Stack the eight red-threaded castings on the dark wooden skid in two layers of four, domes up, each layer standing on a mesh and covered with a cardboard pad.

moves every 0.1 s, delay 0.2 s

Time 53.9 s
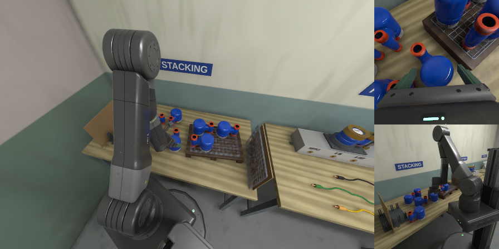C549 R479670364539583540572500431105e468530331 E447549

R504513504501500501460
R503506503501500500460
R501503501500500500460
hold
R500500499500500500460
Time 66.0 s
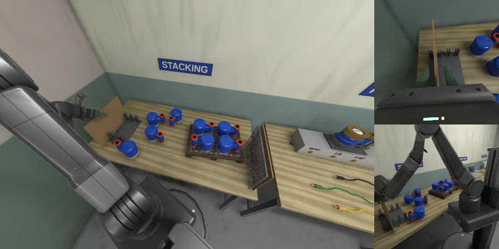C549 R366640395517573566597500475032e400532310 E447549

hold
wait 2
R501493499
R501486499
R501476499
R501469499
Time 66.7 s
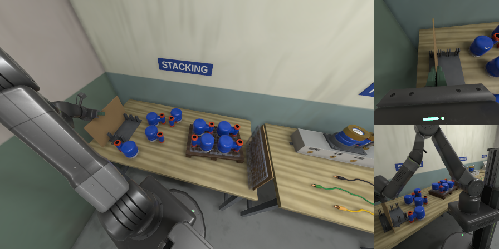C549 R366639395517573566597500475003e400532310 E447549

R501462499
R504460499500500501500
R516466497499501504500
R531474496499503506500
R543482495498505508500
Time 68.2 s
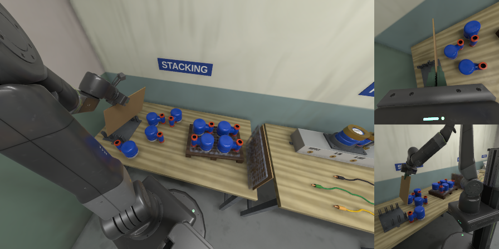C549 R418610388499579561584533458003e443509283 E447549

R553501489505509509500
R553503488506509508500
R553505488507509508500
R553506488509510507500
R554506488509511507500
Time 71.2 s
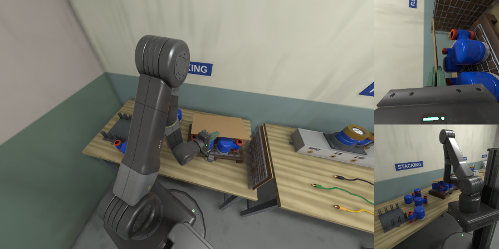C549 R540635352577518562497597475003e485533328 E447549

hold
hold
hold
R498499499
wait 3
R498504499
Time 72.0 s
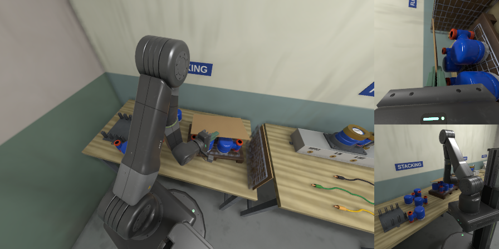C549 R540635352577518562497597475003e485533328 E447549

R498508498
R498510498
R498510499
R499508499
R499506499501500500540
R499503499501500500540
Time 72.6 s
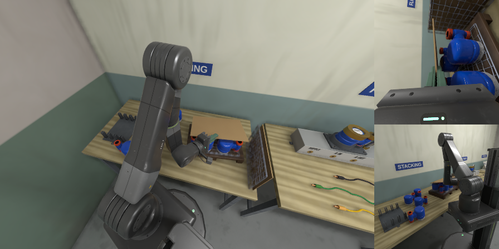C549 R539640351577518562497597475003e487538333 E447549

R499501500500500500540
R499500500500500500539
hold
hold
hold
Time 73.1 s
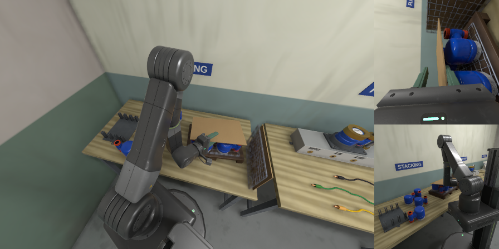C549 R539642351577518562497597476043e488540336 E447549

hold
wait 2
R500499500496500500500
R500499500492500501500
R499499500490500501500
R499500501488500501500
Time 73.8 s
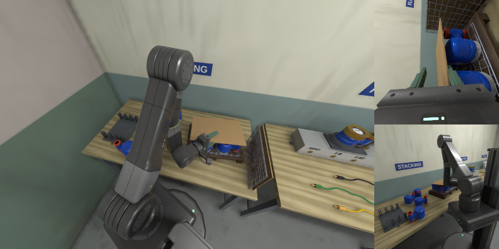C549 R539642351576520561497596473053e488539335 E447549

R499500501488500502500
R499500496488500502500
R497501478487500502500
R495501462486500502500
R495499467486500501500
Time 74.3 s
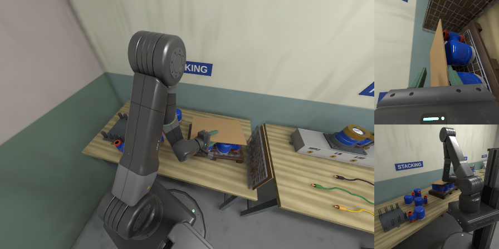C549 R539642351576534556494588453053e482529325 E447549

R497498481487500501500
R498498492492500501500
R499498497496500501500
hold
hold
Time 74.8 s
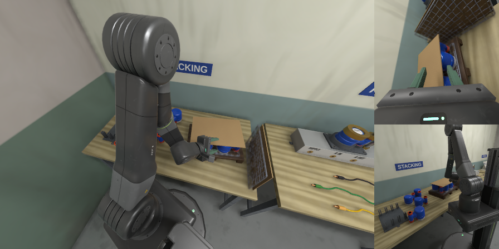C549 R538642338575548546492575434052e479521313 E447549

hold
R499491500
R500483499501501501500
R505480496502503504500
R512482494504505508500
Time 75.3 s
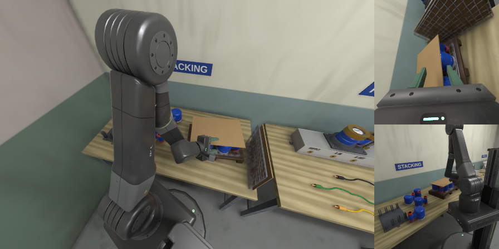C549 R538640338574549545492574433052e478519309 E447549

R516487493507506511500
R518492493508507513464
R518496492508507514500
R518497492508507514500
R518497492508508514500
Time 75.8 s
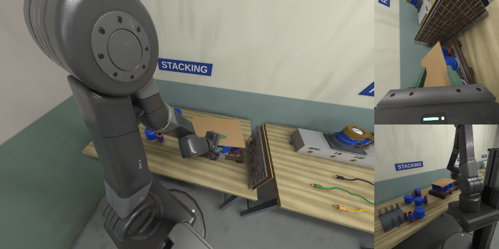C549 R545632336570557544474577442052e473512292 E447549

R518497492508508514500
R517498493508508514500
R516497493507508513500
R516497493507508513500
R517496493507508514500
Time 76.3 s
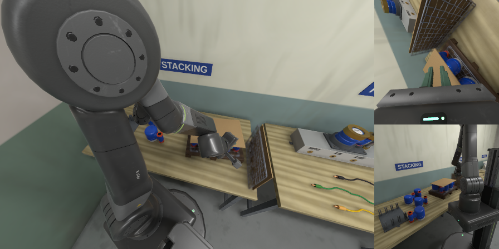C549 R554631332560567544448574458016e476511286 E447549

R517496493508508514500
R516496493508508514500
R516495494507508514500
R516495494507508514500
R516495494508508513500
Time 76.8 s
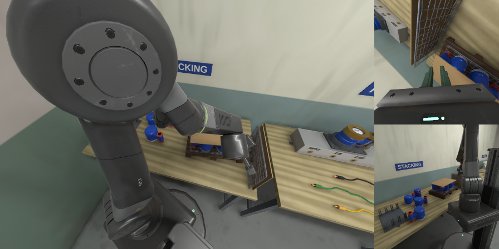C549 R565629328547575546423560480016e481512283 E447549

R517494494508509513500
R516494494507508514500
R516494495507508514500
R517494495508508513500
R517494495508508513500
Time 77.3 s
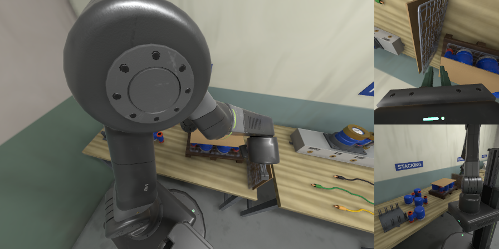C549 R574627325533579551408539501016e489514281 E447549

R517495495508508514500
R516497496508508513500
R514500498507507511500
R511503500505506509500
R508506502504504506500
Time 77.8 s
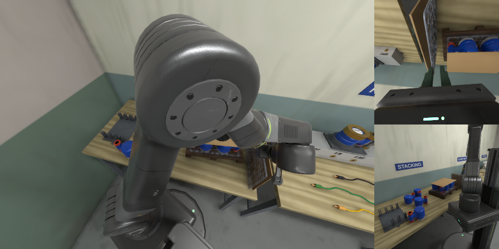C549 R584624322521578559403512520016e499518280 E447549

R504507503502502503500
R501504502
R499502501
hold
hold
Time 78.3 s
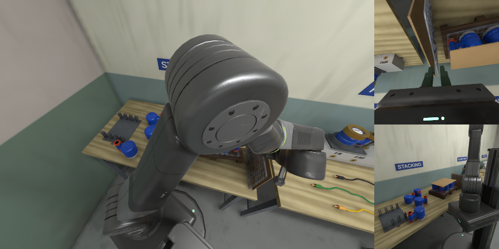C549 R589627323517577562404500526016e506522280 E447549

R499499500
hold
R499500500
R500503502
R501507505501499500500
R502509506
R502509505
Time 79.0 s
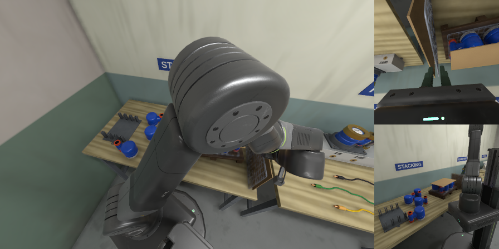C549 R589629324517577562403500526016e507523280 E447549

R500506503
R499503501
R499501501
hold
hold
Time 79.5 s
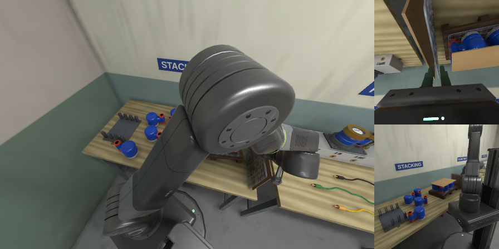C549 R590632326516576563403500525016e510525282 E447549

hold
R498502501
R498505502499500500500
R498507503
R499507504
R500508504
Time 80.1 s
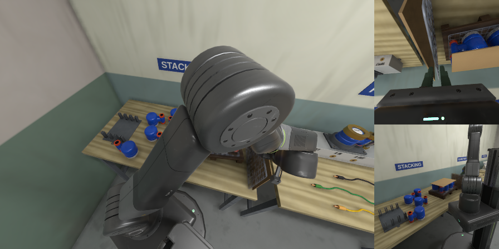C549 R590634327516577562403500525016e511525282 E447549

R500507504
R500506504
R499505503500499500484
hold
R499501501500500500500
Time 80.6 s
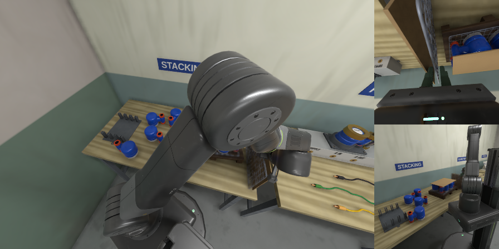C549 R590638329516577562403500525016e513527284 E447549

hold
hold
hold
hold
hold
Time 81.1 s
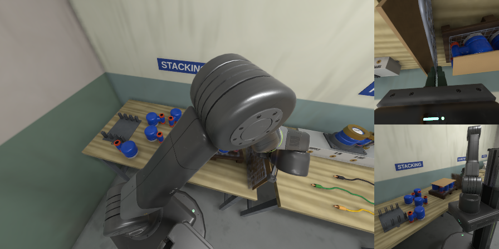C549 R591639329516577562403500525004e514528285 E447549

hold
R498493499
R498485500
R497475501
R495468502502501500500
R492459504503502500500
R490452506504504500500
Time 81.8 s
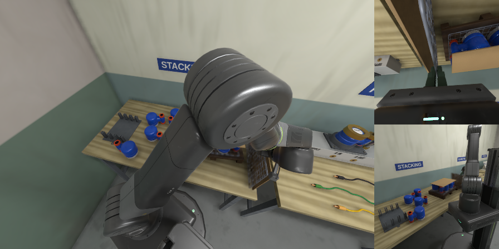C549 R590634330516577562403500525004e511526284 E447549

R489447507505506500500
R488446506506508500500
R488449507506511501500
R487456508507514502500
R484469509507516503500
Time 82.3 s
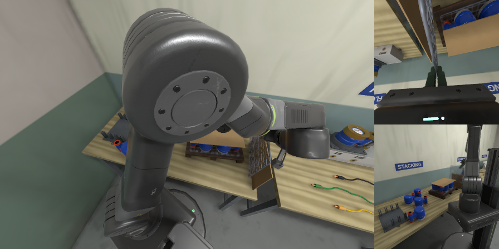C549 R586608333521572566406497534004e494516280 E447549

R481482510507516505500
R479490512508516506500
R479494512508516506500
R478496512508515506500
R477498512508515506500
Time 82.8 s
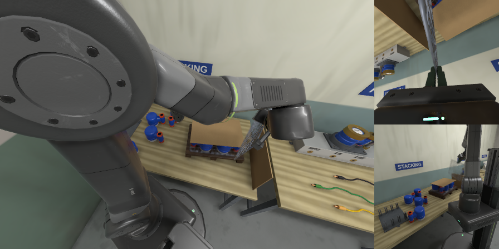C549 R577593338536566566421484559004e476510277 E447549

R477500512509516506500
R477502511510515506500
R478504510510514506500
R478506509511514506500
R478508509512514505500
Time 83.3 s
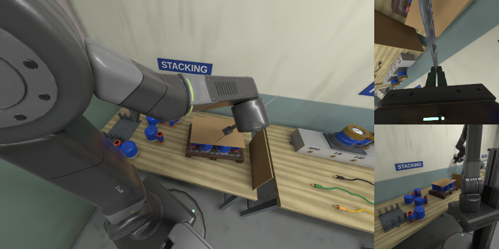C549 R566593345548560564444465575004e465508274 E447549

R479510508513513505500
R479512507514512505500
R480514506514512505500
R481516505515511505500
R482518504516510504500
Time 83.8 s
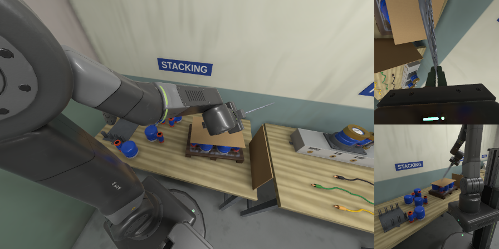C549 R555599349559551562469443576004e461507274 E447549

R481520505518508504500
R484522501517508505500
R486523499517507505500
R487525498518506504500
R488526497518505504500
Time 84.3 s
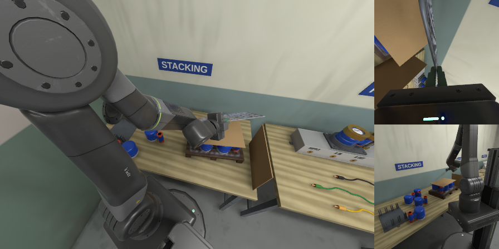C549 R546610351568538563489421560004e466509284 E447549

R489527496518505505500
R491526496515504504500
R493524497511503503500
R495518498508502501500
R497512498505501500500
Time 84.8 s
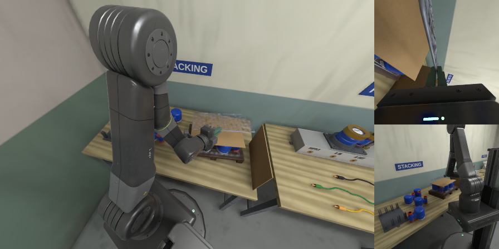C549 R540625350571523566501405532004e480520310 E447549

R498506498
R499502499
hold
R500499500501501500500
hold
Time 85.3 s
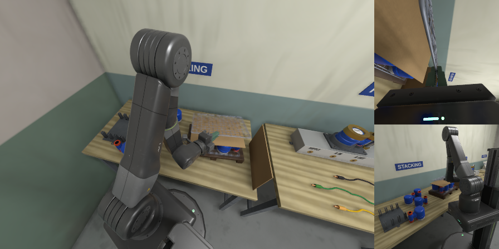C549 R539632349572519566503403525004e485529322 E447549

hold
R498503500
R498508500
R498511500
R498510499
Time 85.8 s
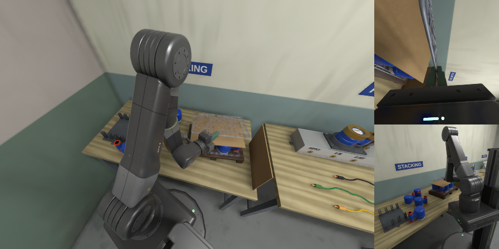C549 R539632349573519566504403525004e486529323 E447549

R498508499500500499500
R499505499500500499540
R500502500500500499540
R500501500501500500540
R499500499501500500540
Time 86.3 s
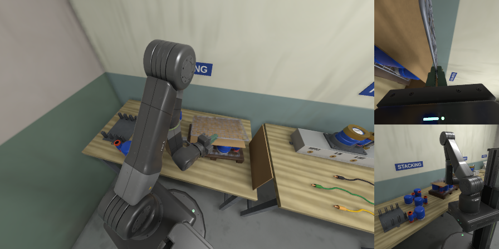C549 R538638349573519566503403525004e489535330 E447549

R499500499500500500522
hold
hold
hold
hold
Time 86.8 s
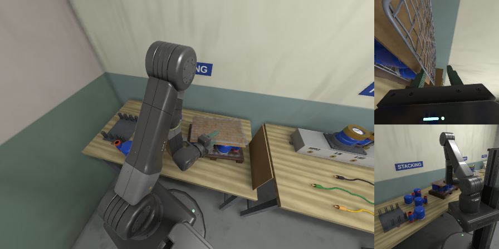C549 R539638349573519566503403525052e489536330 E447549

R499500500497500500500
R499501501494500501500
R499502501491500501500
R499503501489500501500
R499504500489500501500
R499505496489500502500
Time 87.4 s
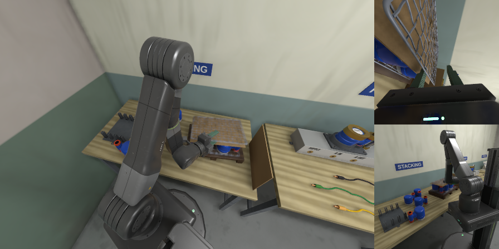C549 R539639350573525564504406533052e487533327 E447549

R497504479488500502500
R495502463487500501500
R495500467486500501500
R497498482487500502500
R498498493491500502500
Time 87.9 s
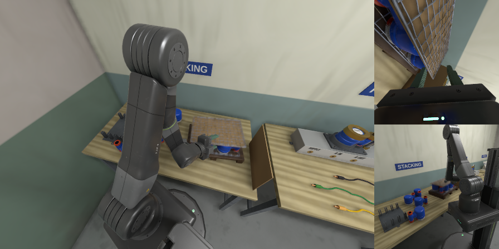C549 R538641341572541556506416553052e484525318 E447549

R499498498496500501500
R499499499498500500500
R499499499
R499499500
hold
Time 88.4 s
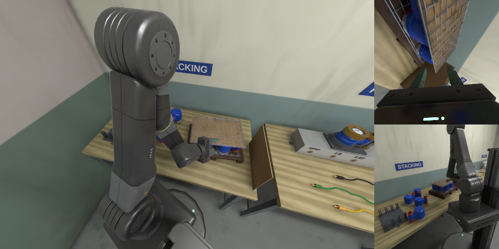C549 R537641336571550550508424565052e479519309 E447549

R499498500
R499491499
R498484500501501500500
R491481504503503503500
R482481511506505505500
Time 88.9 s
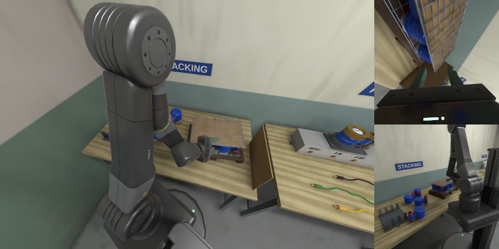C549 R537638336571550550508424565052e478518306 E447549

R474485516509508507500
R469491520511509510540
R467495522512509511540
R466497522512509510540
R466499522511510510540
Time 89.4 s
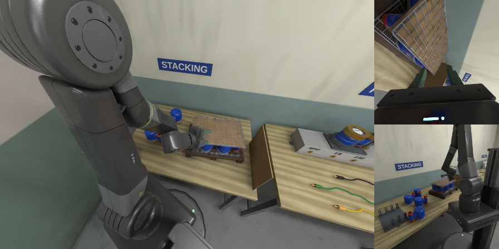C549 R525631345571552549526418550052e465511294 E447549

R466501522511510511540
R466503522511510511523
R465506523511510511500
R466509523510510511500
R466510523510511512500
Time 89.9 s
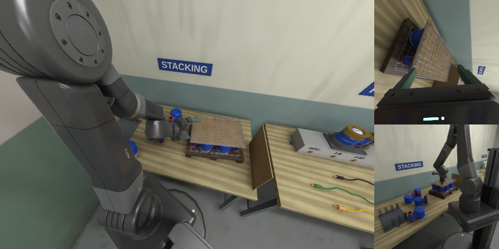C549 R506631357569555546550417525105e458511294 E447549

R465510523510511512500
R465510523510510511500
R465510523510510511500
R465509523511511511500
R465509523511511511500
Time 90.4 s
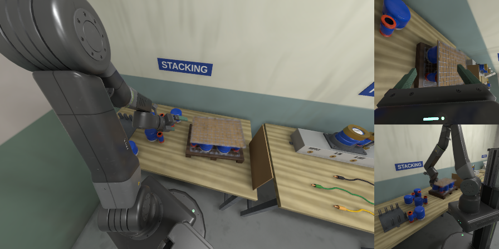C549 R487637370566561544569428497105e453514305 E447549

R465509523510510510500
R465509523510510510500
R464509523510511511500
R464509523511511511500
R465508523511511510500
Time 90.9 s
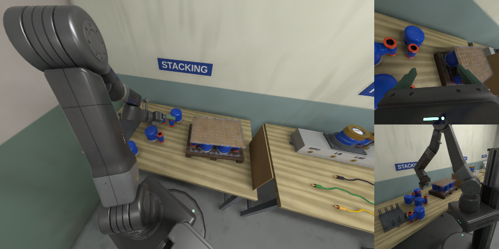C549 R468642383562566542578446469105e445519315 E447549

R465508523511511510500
R464508524511511510500
R464509524510511510500
R464509524510511510500
R465510524511511510500
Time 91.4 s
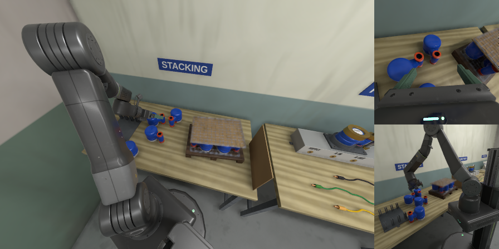C549 R448647397559569543577471443105e436526325 E447549

R467511523511510510500
R473512521509509508500
R480512518507507506500
R488511512505504504500
R496509506503502503500
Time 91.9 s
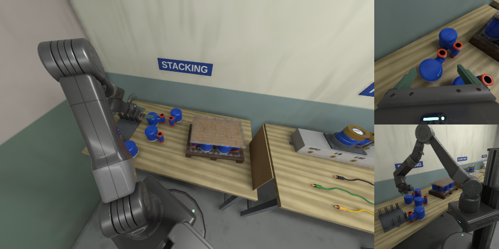C549 R431654410555570544566495425105e427535334 E447549

R500506502
R500502501
R500499500501500500500
R500499499
hold
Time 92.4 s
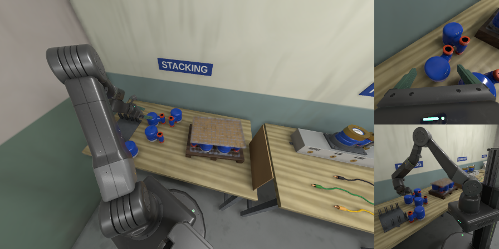C549 R429658413554571545564500423105e425540338 E447549

hold
hold
hold
R501498498
R502498498
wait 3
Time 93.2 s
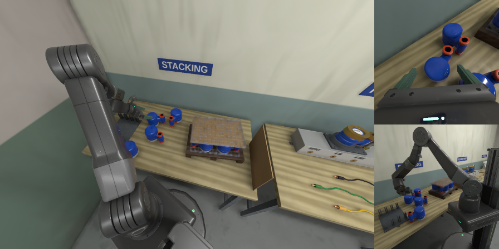C549 R429657413554570546564500423105e425540338 E447549

R503509501
R506519504499499500500
R509527507
R511530508
R512530508
R511526507
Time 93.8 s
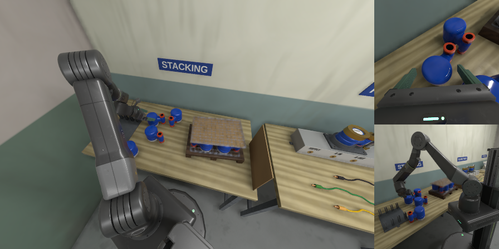C549 R432667416554571545565499424105e425544343 E447549

R509519506
R506513504500500500460
R504507502500500500460
R502503500500500500460
R501500500501500500460
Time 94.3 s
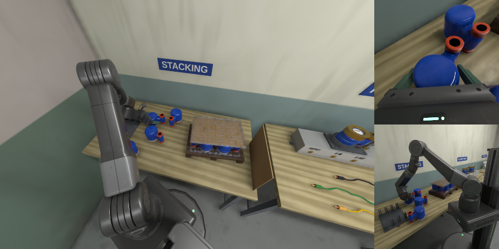C549 R437679419554571545565499424105e426554351 E447549

R501499499500500500490
R501499499500500500490
R501499499501500499490
hold
hold
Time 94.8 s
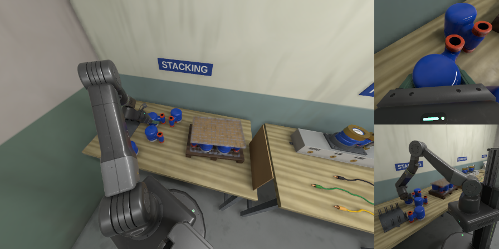C549 R437679420554571545564500424087e426555351 E447549

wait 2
R502493499
R502486499
R502474501
R503466501
R508456502
R514451503501500499500
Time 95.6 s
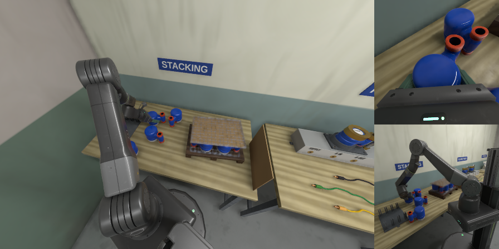C549 R438675419554571545564500424087e427552349 E447549

R522452502
R531457499501501499500
R539464495501502499500
R544471492500502499500
R547477490500502499500
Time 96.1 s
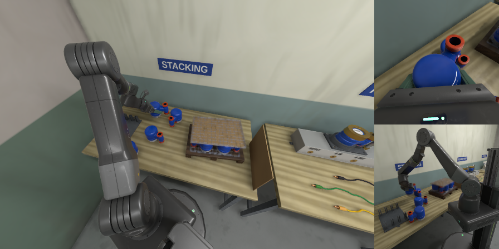C549 R448652421554571546564500423087e437537338 E447549

R548479488500503499500
R548481486499503499500
R548482486499503499500
R549483485500503500500
R549484485500503500500
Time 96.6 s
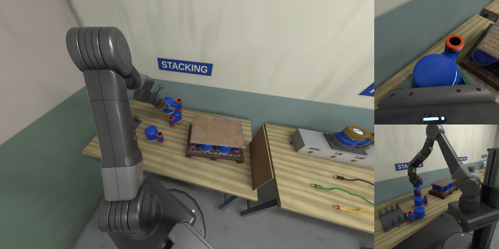C549 R474641416556571543561500420087e451528330 E447549

R549485484500503499500
R548487483500503499500
R548488481500503499500
R548489480500503499500
R548489481500503499500
